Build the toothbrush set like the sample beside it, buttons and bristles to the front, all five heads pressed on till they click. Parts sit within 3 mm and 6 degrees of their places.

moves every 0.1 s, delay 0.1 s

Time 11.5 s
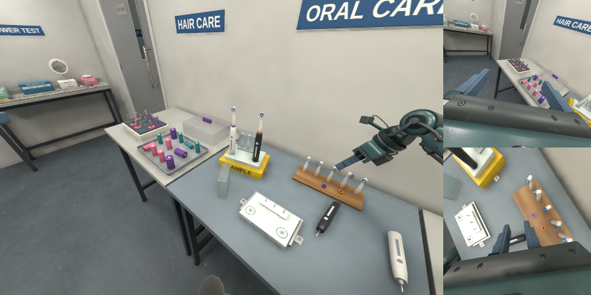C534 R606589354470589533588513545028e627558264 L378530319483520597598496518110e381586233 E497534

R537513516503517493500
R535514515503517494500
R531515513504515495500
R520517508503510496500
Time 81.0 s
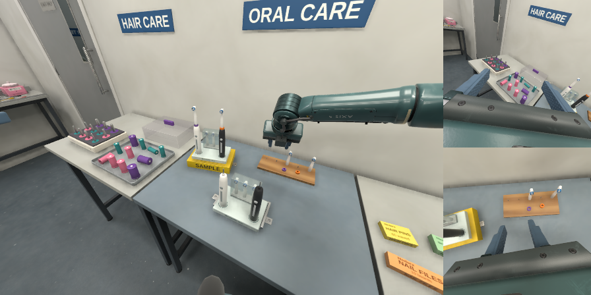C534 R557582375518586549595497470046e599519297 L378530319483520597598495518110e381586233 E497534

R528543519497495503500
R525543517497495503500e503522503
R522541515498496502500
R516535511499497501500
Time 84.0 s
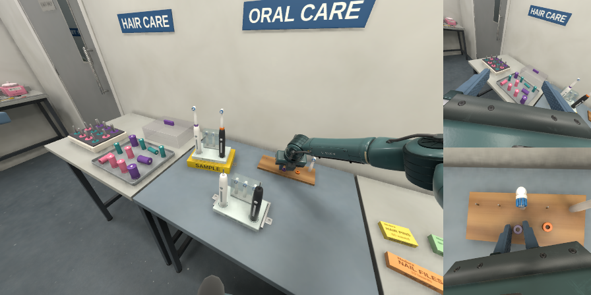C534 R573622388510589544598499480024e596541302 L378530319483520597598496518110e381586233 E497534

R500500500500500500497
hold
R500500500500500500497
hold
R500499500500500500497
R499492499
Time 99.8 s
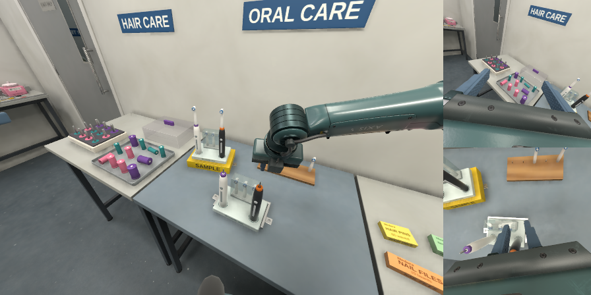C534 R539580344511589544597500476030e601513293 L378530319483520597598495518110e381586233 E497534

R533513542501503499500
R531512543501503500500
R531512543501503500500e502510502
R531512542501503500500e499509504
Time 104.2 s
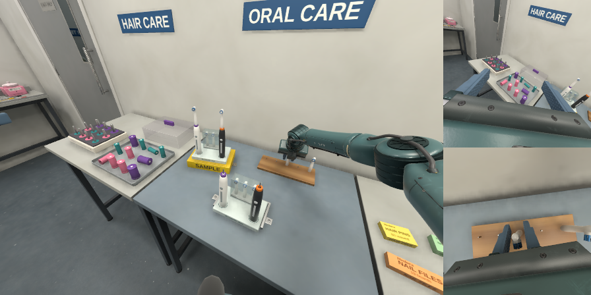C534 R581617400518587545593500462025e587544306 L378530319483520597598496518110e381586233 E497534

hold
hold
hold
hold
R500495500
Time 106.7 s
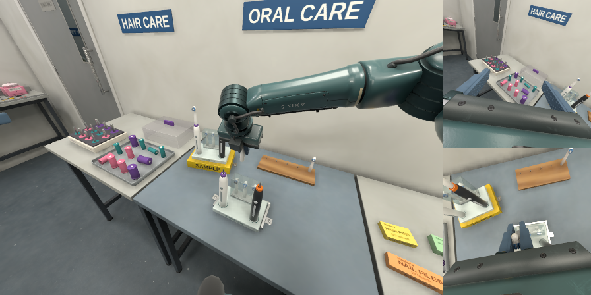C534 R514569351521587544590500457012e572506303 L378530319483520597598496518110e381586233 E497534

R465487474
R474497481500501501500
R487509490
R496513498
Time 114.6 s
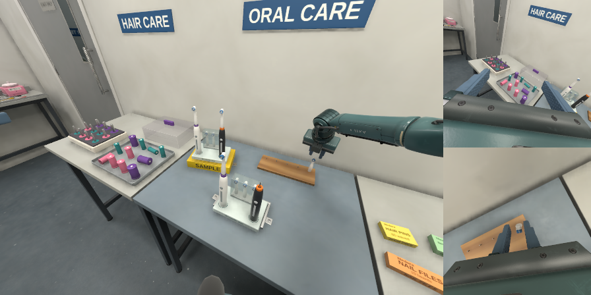C534 R602601386530589534574500433028e603531297 L378530319483520597598496518110e381586233 E497534

hold
R501506501500500499500
R502514502
R503523503
R503527504
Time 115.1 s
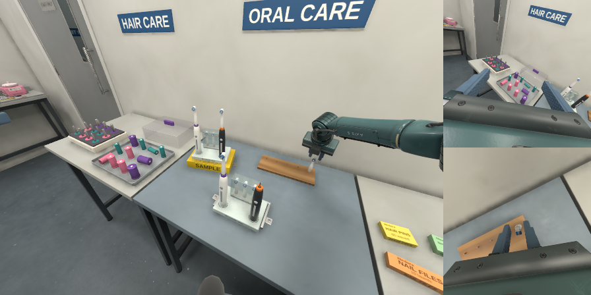C534 R603606387531589534574499433028e601534298 L378530319483520597598496518110e381586233 E497534

R503525504
R502521504
R502516503
R501512502
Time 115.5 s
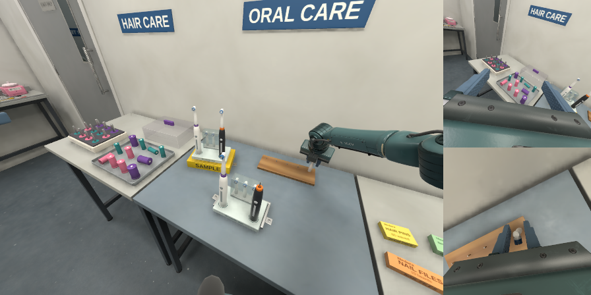C534 R604615388531589533574499433028e599538300 L378530319483520597598496518110e381586233 E497534

R501506501
hold
R500500500
hold
R500500500500500500472
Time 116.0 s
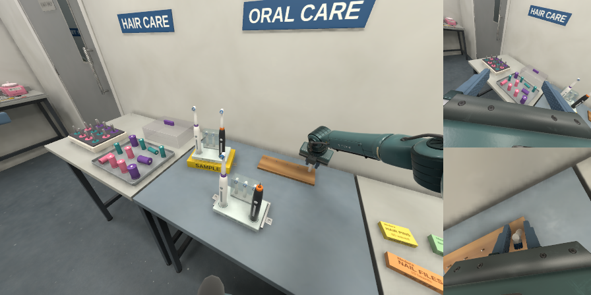C534 R604617388531589534574499433028e598541301 L378530319483520597598496518110e381586233 E497534

hold
hold
hold
hold
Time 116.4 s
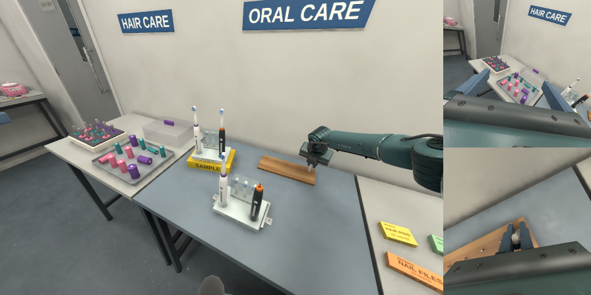C534 R604617388531589534574499433012e598541301 L378530319483520597598496518110e381586233 E497534

hold
R500499500
R500491500
R499482499
R494473495500499500500
R487469489
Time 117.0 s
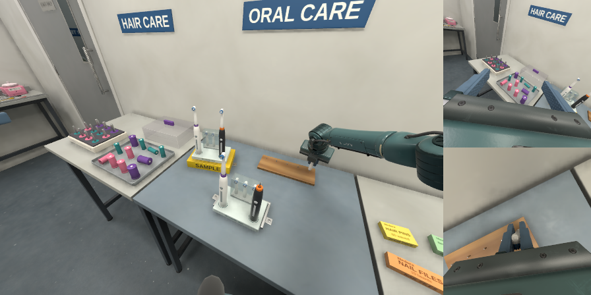C534 R604612388531589534574500433012e600536299 L378530319483520597598496518110e381586233 E497534

R476471480500498500500
R467477473500497500500
R463480470500497500500e510479489
R462480470499497500500
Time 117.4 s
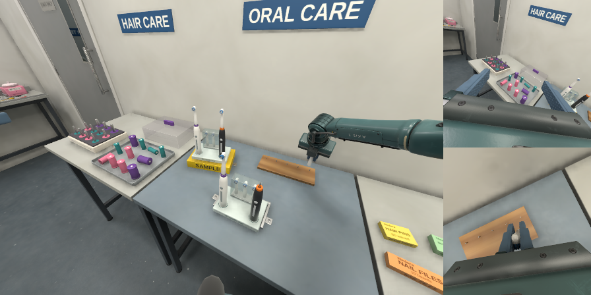C534 R592600379529589536577500436012e606527294 L378530319483520597598496518110e381586233 E497534

R461479470499497500500
R461479470499497500500
R462479470499497501500
R461480471499497501500
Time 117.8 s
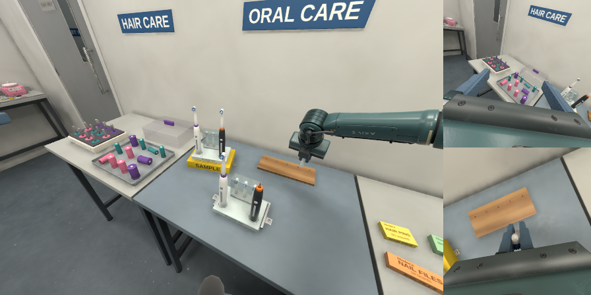C534 R576591366528589537580500440012e608521291 L378530319483520597598496518110e381586233 E497534

R461480471500497500500e494485500
R461479470500497500500e491482501
R462479470499497500500
R462480470499497500500
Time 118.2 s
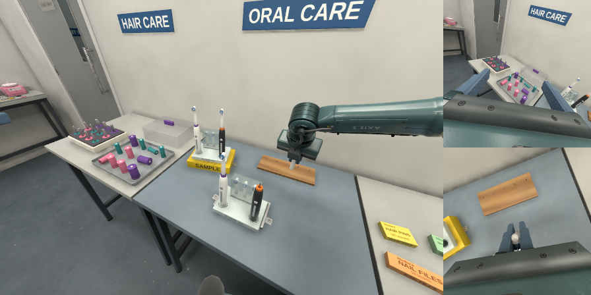C534 R561583355526589538582500443012e606516291 L378530319483520597598495518110e381586233 E497534

R462480471499497500500
R461479471500496500500
R461479471500496500500e479481505
R462480471500497500500e476480505
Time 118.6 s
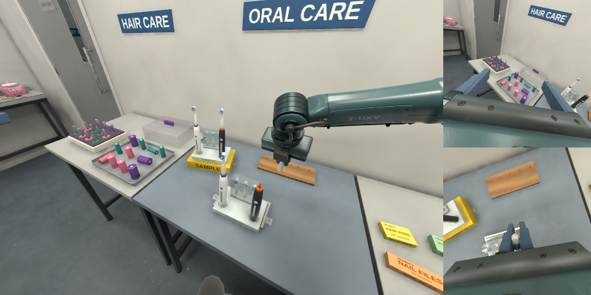C534 R545574342524589539585500448012e599510293 L378530319483520597598496518110e381586233 E497534

R465485473499498500500e476484506
R470493476499498500500e478489506
R481504486500498500500
R493512495
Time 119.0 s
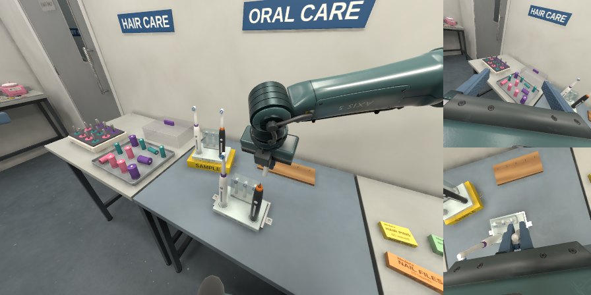C534 R530567330523589539587499451012e589502295 L378530319483520597598496518110e381586233 E497534

R499510499
R500504500
hold
hold
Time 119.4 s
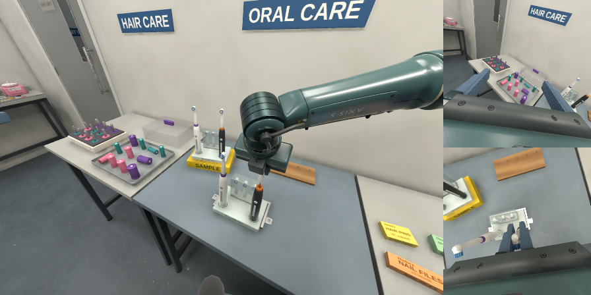C534 R528571329523589540588499452012e587503297 L378530319483520597598496518110e381586233 E497534

R501500499500500502500
R501499498499501504500
R501499498
hold
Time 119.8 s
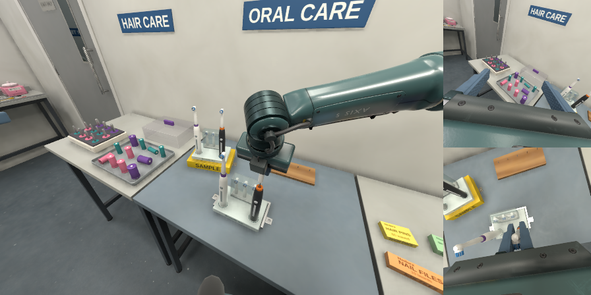C534 R528570328520590539587502451012e589504296 L378530319483520597598496518110e381586233 E497534

hold
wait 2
R500501500
R500504500
R500506500
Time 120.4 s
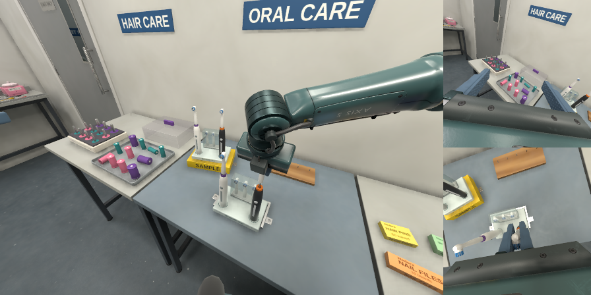C534 R528571328520590539587502451012e589504296 L378530319483520597598495518110e381586233 E497534

R500506500
R500506500
R500504500
hold
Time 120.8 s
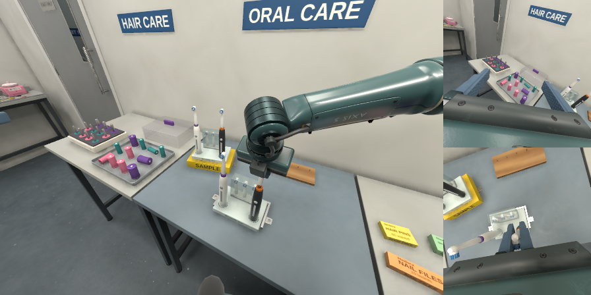C534 R528573328520590539587502451012e589505297 L378530319483520597598496518110e381586233 E497534

hold
R500506500
R500509500
R500510500
R500510500
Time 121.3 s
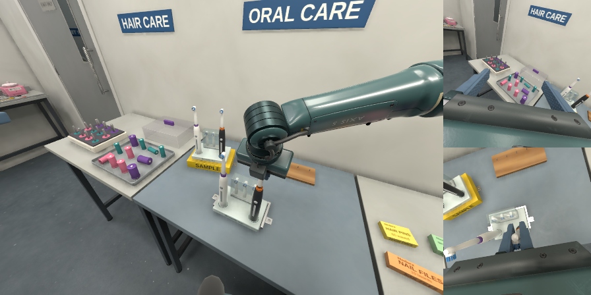C534 R528575329520590540587502451012e589506298 L378530319483520597598495518110e381586233 E497534

R500513500
R500514500
hold
hold
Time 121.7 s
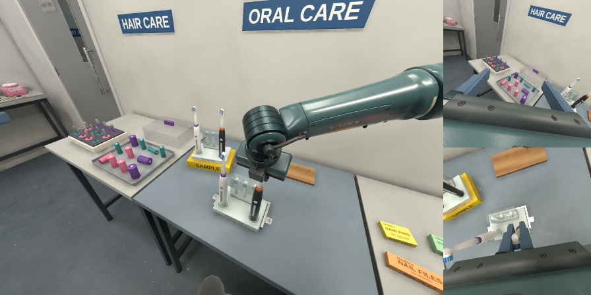C534 R528576329520589540587502451011e588506298 L378530319483520597598495518110e381586234 E497534

R501508500
R501505500
R501501500499500501500
R500499500
hold
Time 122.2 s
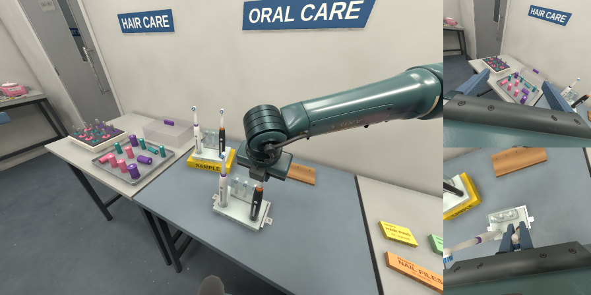C534 R529576328520590539587502451012e589506298 L378530319483520597598495518110e381586233 E497534

R500500501
hold
R500500500
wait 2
R500500500500500500540
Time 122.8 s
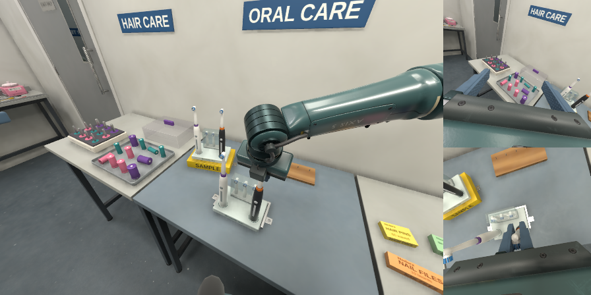C534 R528576328520590539587502451012e589506298 L378530319483520597598496518110e381586233 E497534

R500500500500500500540
R500500500500500500540
R500500500500500500537
hold
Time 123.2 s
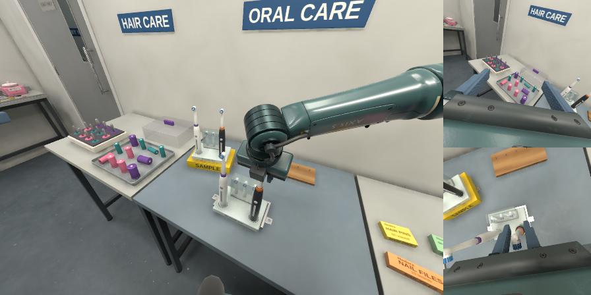C534 R528576328520590539587502451037e589506298 L378530319483520597598496518110e381586233 E497534

hold
hold
hold
R500496500
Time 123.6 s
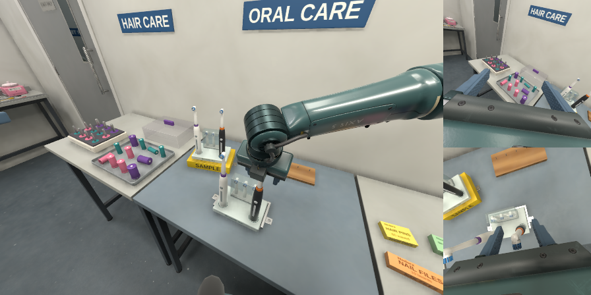C534 R528576328520590539587502451060e589506298 L378530319483520597598496518110e381586233 E497534

R500489500
R500479500
R501471500e503485490
R509469499
